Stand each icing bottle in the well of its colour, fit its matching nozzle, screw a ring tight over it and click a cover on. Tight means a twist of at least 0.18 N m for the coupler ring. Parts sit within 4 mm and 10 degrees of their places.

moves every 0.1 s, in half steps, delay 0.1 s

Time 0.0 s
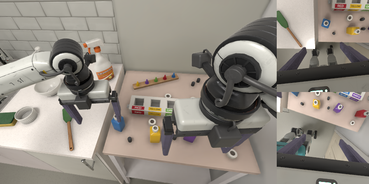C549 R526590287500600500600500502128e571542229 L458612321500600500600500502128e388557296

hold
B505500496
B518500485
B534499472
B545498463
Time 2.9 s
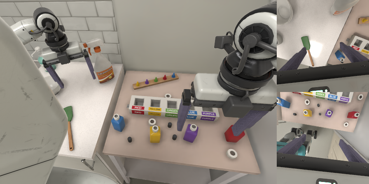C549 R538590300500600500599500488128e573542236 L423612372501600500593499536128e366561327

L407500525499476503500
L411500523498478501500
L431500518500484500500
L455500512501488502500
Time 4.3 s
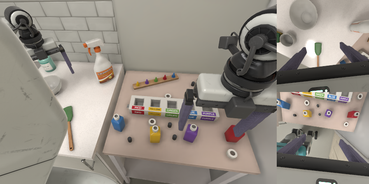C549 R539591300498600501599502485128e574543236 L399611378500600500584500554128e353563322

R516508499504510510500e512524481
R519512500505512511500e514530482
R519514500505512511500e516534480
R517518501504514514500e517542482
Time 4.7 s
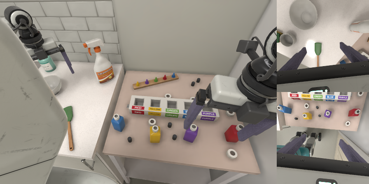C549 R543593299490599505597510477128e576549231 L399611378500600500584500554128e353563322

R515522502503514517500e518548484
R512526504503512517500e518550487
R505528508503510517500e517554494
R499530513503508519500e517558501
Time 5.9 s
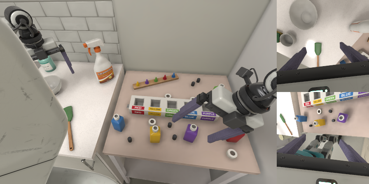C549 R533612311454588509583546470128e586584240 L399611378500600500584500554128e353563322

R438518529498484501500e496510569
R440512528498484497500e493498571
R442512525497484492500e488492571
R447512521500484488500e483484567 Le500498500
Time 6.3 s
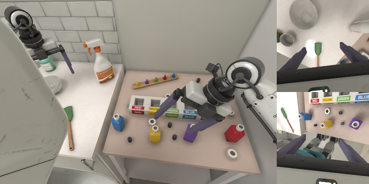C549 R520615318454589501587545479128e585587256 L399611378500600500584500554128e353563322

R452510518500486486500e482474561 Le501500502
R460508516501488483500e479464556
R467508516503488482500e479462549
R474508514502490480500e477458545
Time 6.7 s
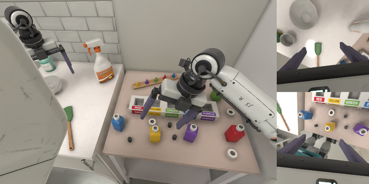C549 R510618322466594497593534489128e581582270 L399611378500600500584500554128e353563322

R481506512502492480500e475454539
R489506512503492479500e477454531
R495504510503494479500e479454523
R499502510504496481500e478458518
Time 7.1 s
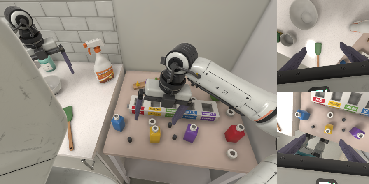C549 R506619325481598496598518496128e575572279 L399611378500600500584500554128e353563322

R504502510505498482500e479464516
R505500508504498483500e483466511
R506500506503498486500e484470508
R506500506503500489500e489478505
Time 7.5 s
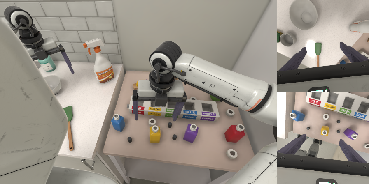C549 R507619327495600499600505498128e571563283 L399611378500600500584500554128e353563322

R505500504502500492500e492484503
hold
hold
hold
R498516501
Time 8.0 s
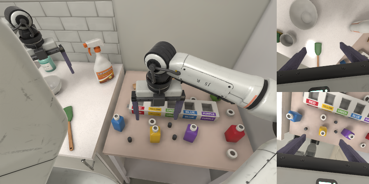C549 R508619328500600500600500498128e569559284 L399611378500600500584500554128e353563322

R498536501
R500564500
R500582500500500500460
R500570500500500500460e505520504
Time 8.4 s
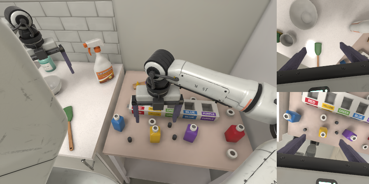C549 R508627328500600500600500498128e569563285 L399611378500600500584500554128e353563322

R500546500500500500460
R500522500
R500506500500500500460
R500500500500500500472
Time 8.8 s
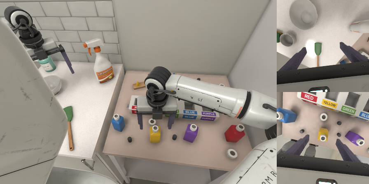C549 R508639328500600500600500498092e570566286 L399611378500600500584500554128e353563322

R500498500
hold
hold
hold
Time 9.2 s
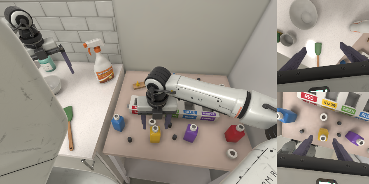C549 R508638328500600500600500498065e570566286 L399611378500600500584500554128e353563322

hold
R500514500
R501532502500502500500
R500552500
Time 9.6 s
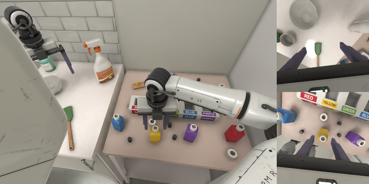C549 R508641328500600500600500498064e570567286 L399611378500600500584500554128e353563322

R500562500
R500552500
R500536500
R500518500
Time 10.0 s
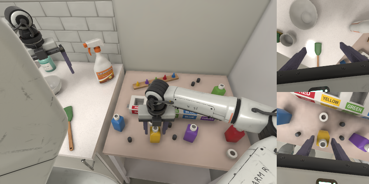C549 R508652328500600499600500497064e570572288 L399611378500600500584500554128e353563322

R500506500
hold
R500500500501502502478
hold
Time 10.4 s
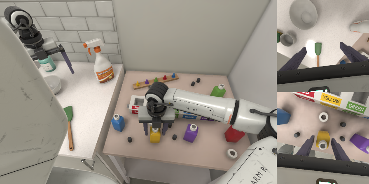C549 R508654328500600500600500497064e570573288 L399611378500600500584500554128e353563322

R500500500500500500500
hold
hold
hold
R500480500
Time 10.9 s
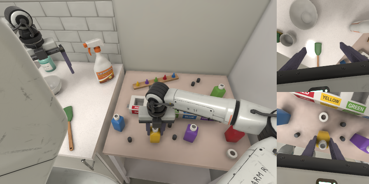C549 R508654328500600500600500497045e570573288 L399611378500600500584500554128e353563322

R500460504500502500500
R502438525502504499500e490470504
R504424547500506500500e481464512
R505436572500506500500e473472524
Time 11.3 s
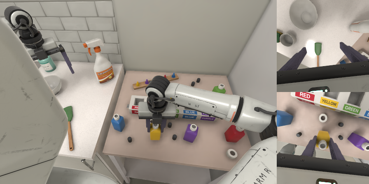C549 R508646330500600500600500495045e570570288 L399611378500600500584500554128e353563322

R508460592500506500500e462486538
R508482603500506500500e456498547
R509494605502506499500e449502551
R509504605502506499500e445508551
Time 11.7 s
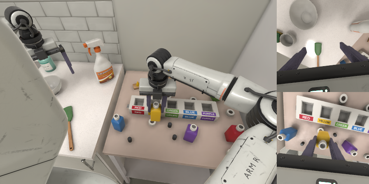C549 R510636349500600499600500490045e562566295 L399612378500600500584500554128e353563322

R508510599502506499500e443512548
R506516574
R505518546502504499500
R504512521
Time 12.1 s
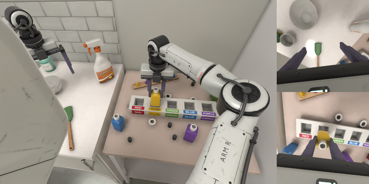C549 R512638369500600499599500487045e550568305 L399612379500600500584500554128e353563322

hold
hold
hold
R500504500
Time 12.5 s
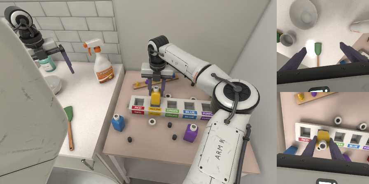C549 R512639372500600499599500485045e549570307 L399611378500600500584500554128e353563322

R500512500
R499522498
R499530498
R500534500
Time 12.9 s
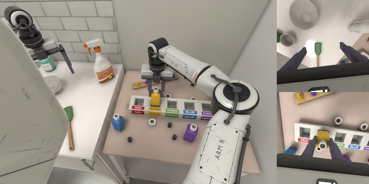C549 R512642372500600500599500485045e549571307 L399611378500600500584500554128e353563322

R500534500
R500532500
R500530500500500500519
R500518500
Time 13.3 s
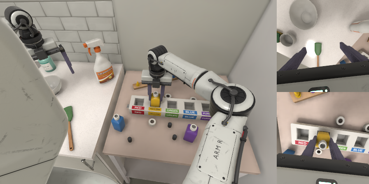C549 R512650372500600499599500485045e549574307 L399612378500600500584500554128e353563322

hold
hold
hold
hold
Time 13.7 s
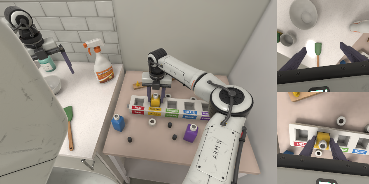C549 R512652372500600500599500485063e549576308 L399611378500600500584500554128e353563322

hold
hold
R500482500
R500462500
R497436499500502500500
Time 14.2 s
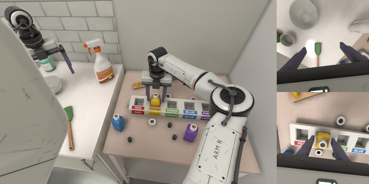C549 R512649372500600500599500485064e549575307 L399612378500600500584500554128e353563322

R492420495500506500500
R466428479500510500500
R439450463500512500500e491462496
R424472454500514500500
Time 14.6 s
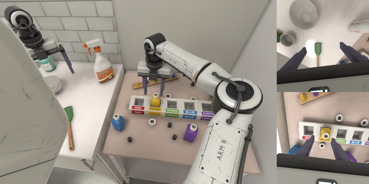C549 R507634369500600500598500480064e549568306 L399611378500600500584500554128e353563322

R419486450500514500500
R416494449500512500500
R417498451498512501500
R416502449498512501500
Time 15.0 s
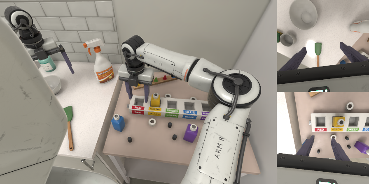C549 R489631358500600501595500470064e545563307 L399612378500600500584500554128e353563322

R417506451498512501500
R420514451500512500500e461490513
R426522454500512500500e461492513
R448528466498510501500e471502511
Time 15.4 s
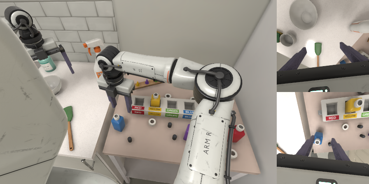C549 R470634347501600500592499461064e537561310 L399612378500600500584500554128e353563322

R472530482499506503500
R490518495
hold
R500500500
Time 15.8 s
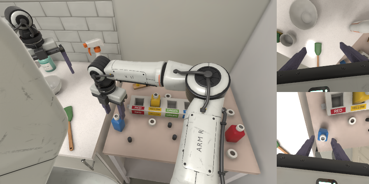C549 R465638344500600500591500457064e532561312 L399611378500600500584500554128e353563322

hold
R500502500
R500514500
R500530500
R500550500
R500562500
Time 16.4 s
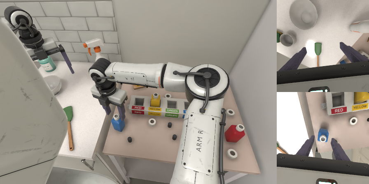C549 R465642344500600500591500458064e533563313 L399611378500600500584500554128e353563322

R500554500
R500536500
R500518500
hold
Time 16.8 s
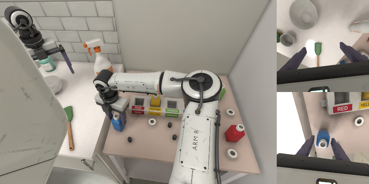C549 R465653344500600500591500458064e532569314 L399611378500600500584500554128e353563322

hold
R500500500500500500478
hold
hold
hold
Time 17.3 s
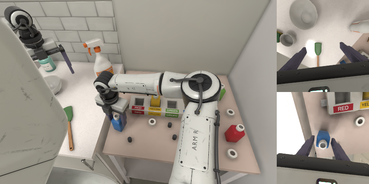C549 R465654344500600500591500458054e532569314 L399611378500600500584500554128e353563322

hold
hold
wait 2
R501482502500504500500
R503460501500508500500
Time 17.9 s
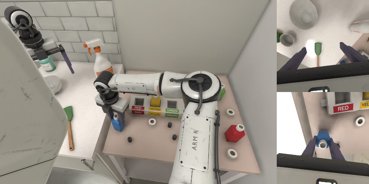C549 R465653344500600500590500457045e532569314 L399611378500600500584500554128e353563322

R512432504500518500500
R528412506500530500500e520454480
R551416513500534500500e532452473
R570432517500534500500
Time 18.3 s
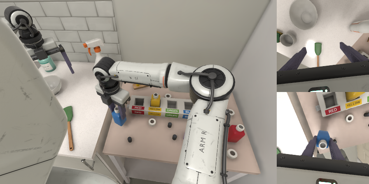C549 R469638345500600500582500443045e535562312 L399611378500600500584500554128e353563322

R587454521500534500500
R596472525500534500500
R600488524499534498500
R600494524499534498500
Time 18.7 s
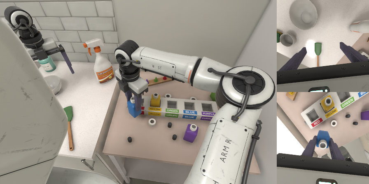C549 R489629350500600500564501423045e547558304 L399611378500600500584500554128e353563322

R600498524499534498500
R601500526500534500500e540504470
R601500526500536500500
R599498525502536499500
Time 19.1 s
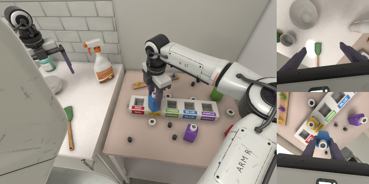C549 R512629355499600500541500409045e557560297 L399611378500600500584500554128e353563322

R599500525501534497500
R600502524499534498500
R600504524500534500500
R599510525502534499500
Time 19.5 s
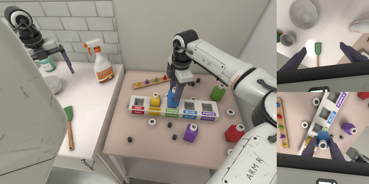C549 R534629360500600499515500401045e563562292 L399612378500600500584500554128e353563322

R593524524502534499500e508510495
R584536520500532500500
R556538514501524497500
R526536507501516497500
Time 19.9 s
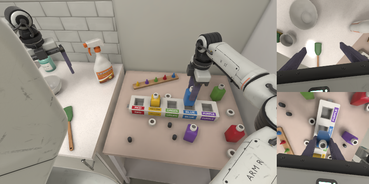C549 R553635365499600500490500400045e566566291 L399612378500600500584500554128e353563322

R507520503
hold
hold
hold
hold
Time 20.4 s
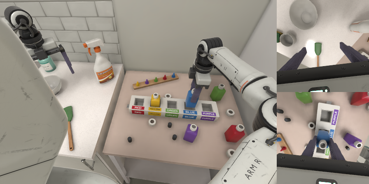C549 R555639366500600500486500401045e566568291 L399611378500600500584500554128e353563322

hold
R497498499 L500500500
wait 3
R500504500
R499512498
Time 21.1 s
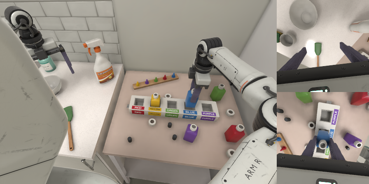C549 R555639366500600500486500401045e566568291 L399611378500600500584500554128e353563322

R501524497
R502530499
R500534500
R500534500
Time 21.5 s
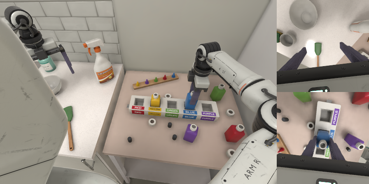C549 R555644365500600500486500401045e567570291 L399611378500600500584500554128e353563322

R500532500
R500528500500502500519
R498518501
hold
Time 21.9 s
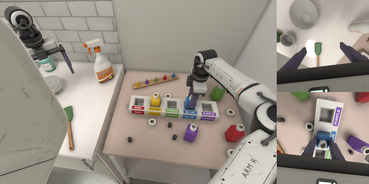C549 R555651365500600500485500401045e567573292 L399611378500600500584500554128e353563322

R500500500
hold
hold
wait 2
R500482500
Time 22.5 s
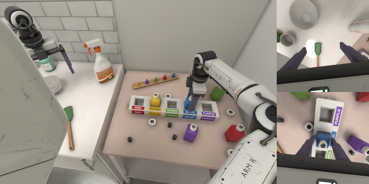C549 R555652365500600500485500401064e567573292 L399611378500600500584500554128e353563322

R500462500500498500500
R503436501499496491500
R513424506498492482500
R542440521498488475500
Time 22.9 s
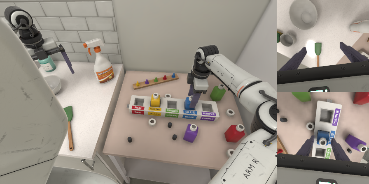C549 R555644365503600500487500401064e566570292 L399611378500600500584500554128e353563322

R572468532496488472500
R588486539497488469500e464492532
R589494541500488469500e465498531
R589498541501486468500
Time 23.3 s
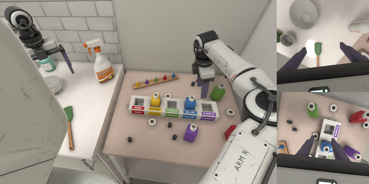C549 R569635372523597499496500400064e559566298 L399611378500600500584500554128e353563322

R589502541501486468500
R590508542501486468500
R587512540502486470500
R564516531504490476500
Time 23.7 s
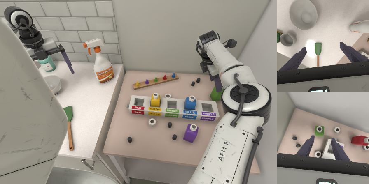C549 R589635380544590502506499400064e553569304 L399611378500600500584500554128e353563322

R538518519504494483500
R518512510502496492500
hold
hold
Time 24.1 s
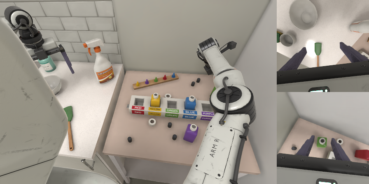C549 R598638385555583506511500401064e550574307 L399611378500600500584500554128e353563322

hold
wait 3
R500502500
hold
hold
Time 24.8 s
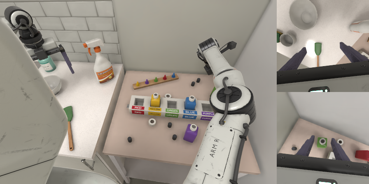C549 R598638385555583506511500401064e550574307 L399611378500600500584500554128e353563322

hold
R502514499
R502532499
R502552499501498497500
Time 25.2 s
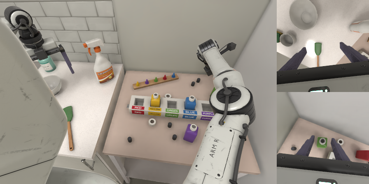C549 R599641384555583506511500401064e550575307 L399611378500600500584500554128e353563322

R501560502
R500554500
R498536501
R498518501
